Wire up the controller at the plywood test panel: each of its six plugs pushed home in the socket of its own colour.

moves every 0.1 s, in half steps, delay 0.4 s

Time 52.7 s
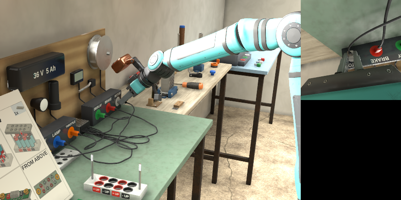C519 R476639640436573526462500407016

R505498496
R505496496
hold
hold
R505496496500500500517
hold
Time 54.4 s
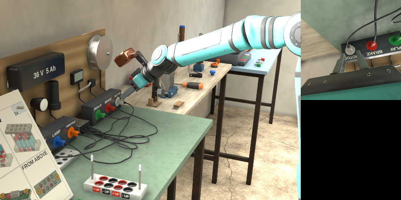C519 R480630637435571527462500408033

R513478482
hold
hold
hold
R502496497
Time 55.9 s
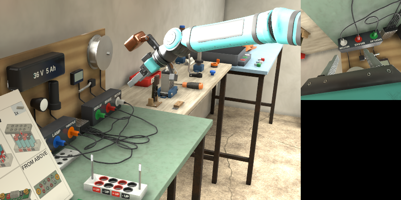C519 R489614625435571527462500408076

done
